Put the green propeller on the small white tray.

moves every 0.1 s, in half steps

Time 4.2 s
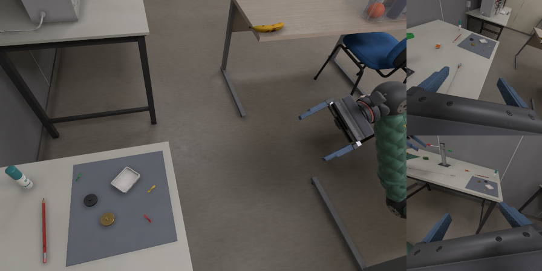C553 R578625346413537467453461579110e697704338 L508624217453547575586504551110e544620052

R502498499 L502498499
R487498500
R464500499499500498500 L503496501
R438504497498500494500 L503496501
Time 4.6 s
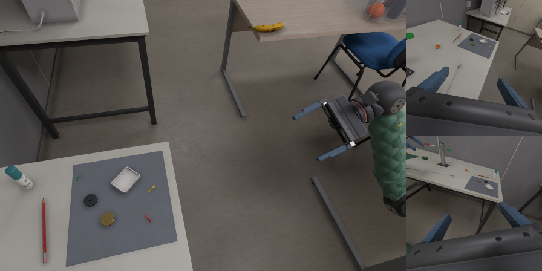C553 R572625346414538466452462579110e694703339 L508624217453547575586504551110e544620052

R415506497499500492500e431482527
R401506495499500492500e416480526
R399506494499500492500e414480520
R401506493499500492500e413478516
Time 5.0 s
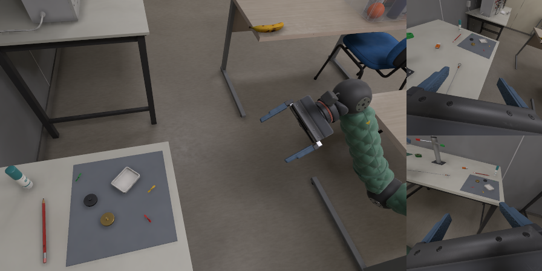C553 R550627345417544466449466579110e678698345 L507624217453547575586504551110e544620053

R401506495499500492500e413478512
R399508495499500492500e412478508
R401508495499502492500e413478504
R401510495499502492500e413476499
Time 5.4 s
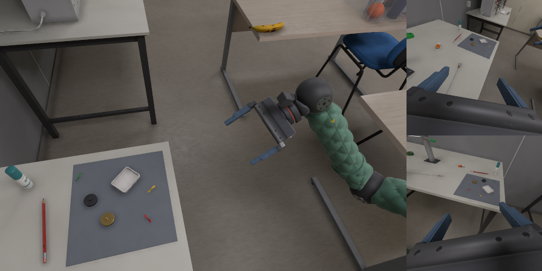C553 R528630344420550466447470579110e660693347 L507624217453547575586504551110e544620052

R401510495499500492500e415474497
R401510495497500492500e413472493
R399510495499500492500e413472491
R399510495499500492500e413470487
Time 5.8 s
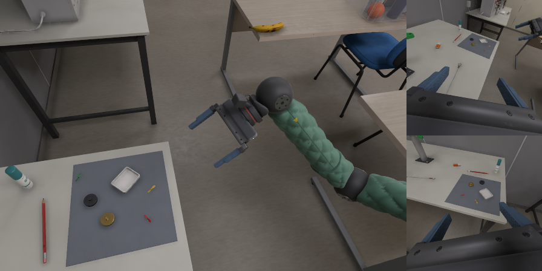C553 R505633342424555465445474579110e641687346 L507624216453547575586504551110e544620052

R402510497499502492500e417468485
R402512497499502492500e418466483
R404514496499500492500e420464480
R403514494499500492500e419460478
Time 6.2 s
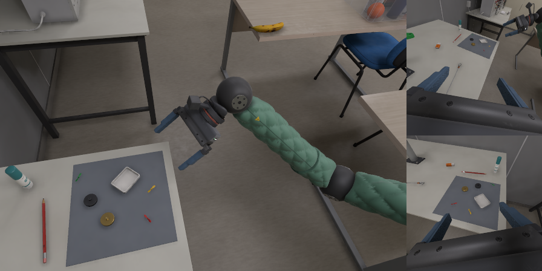C553 R483636341428559464443479579110e624680343 L507624217453547575586504551110e544620052

R401514495500502494500e418458477
R401516495498502494500e420454474
R401518495497500492500e419448472
R404520496499500492500e418444470
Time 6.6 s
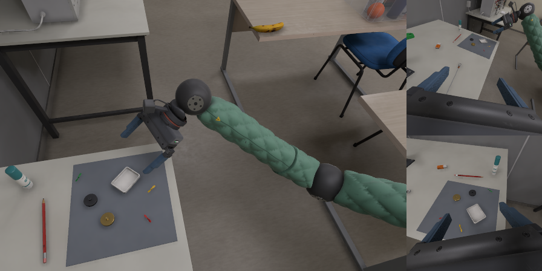C553 R461641340432563463442484580110e608670338 L507624216453547575586504551110e544620052

R404522496499500492460e418440468
R403524494499502492460e418434464
R407526493499502492460e420430461
R411528494500500494460e421424459
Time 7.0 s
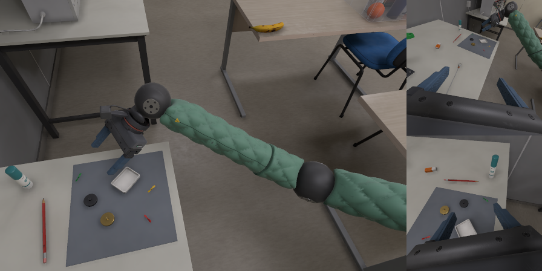C553 R439648339437568462441488580074e591656332 L507624216453547575586504551110e544620052

R418532495500500494460e427420457
R429532496501502497466e433426457
R437534496500502500500
R450534496
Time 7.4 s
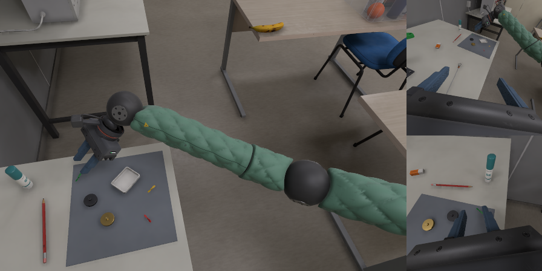C553 R423656338438569462440490580036e578642324 L507624216453547575586504551110e544620052

R461530496
R474528498
R484524497
R493518498
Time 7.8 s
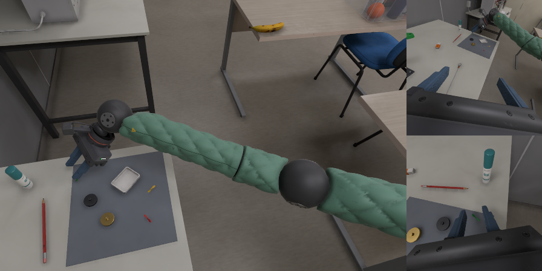C553 R417662337438569462441490580036e572633319 L507624216453547575586504551110e544620052

R499512498
R502504499
R504498499
hold
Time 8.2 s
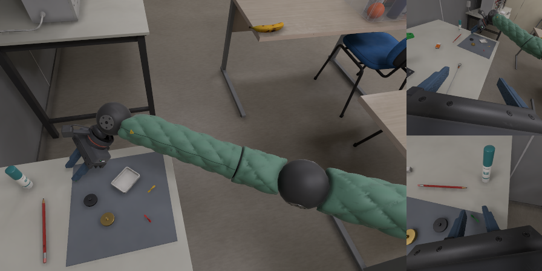C553 R416664337438569463441490580036e571631318 L508624216453547575586504551110e544620052

hold
R506498500500500500495
R508506499
R508512497500500500495
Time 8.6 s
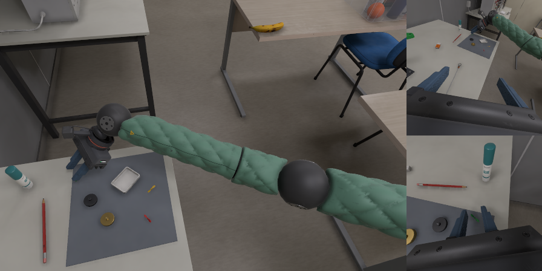C553 R416666337438569463441490580028e571632318 L508624216453547575586504551110e544620052

R508516497
R508512497500500500495
R508512499
R508506499501500502495
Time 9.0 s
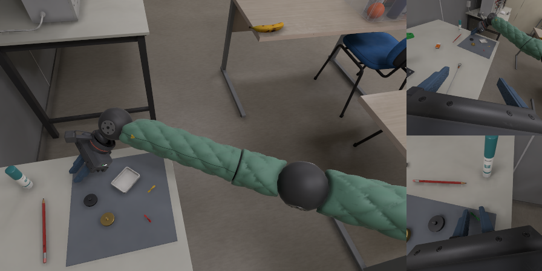C553 R416669337438569463441490580018e571633317 L507624216453547575586504551110e544620052

R508502499
R506502500500500500496
hold
hold
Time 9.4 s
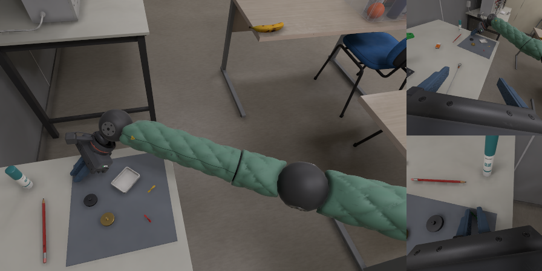C553 R416671337438569463440489580014e571633317 L507624216453547575586504551110e544620052

hold
R508494499500500500496
R508496499
R508496499498500501497
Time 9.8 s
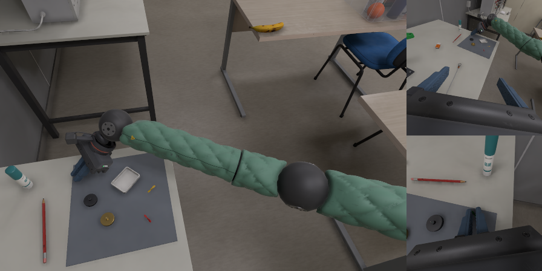C553 R416671337438569463440490580003e571633317 L508624216453547575586504551110e544620052

hold
R508494499500500500497
hold
hold
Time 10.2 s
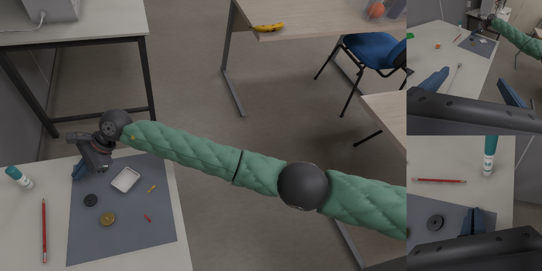C553 R416671337438569462440490580003e571633317 L507624216453547575586504551110e544620052

R508496497501502502505
hold
R506496500
hold
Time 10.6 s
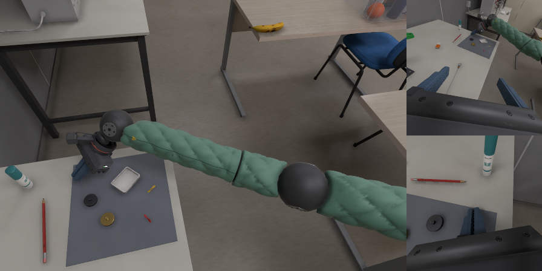C553 R416671337438569463441489580003e571634317 L508624217453547575586504551110e544620052

hold
hold
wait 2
R508486499
R510474499
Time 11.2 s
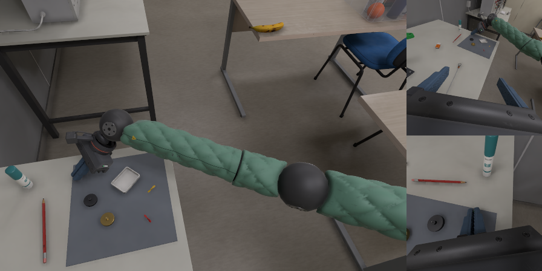C553 R416669337438569463441489580003e572634317 L507624216453547575586504551110e544620052

R516460499
R525450500497500499500
R547444501497504497500e518530515
R567446499494506496500
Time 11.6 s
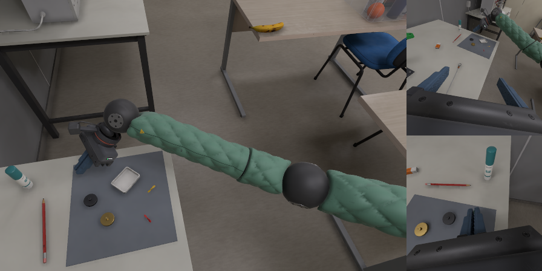C553 R424659337438570464443491581003e577641322 L508624216453547575586504551110e544620052

R579464497494506494500
R586478499494506494500
R588496498494506494500e551564521
R586508499494506494500e551562515
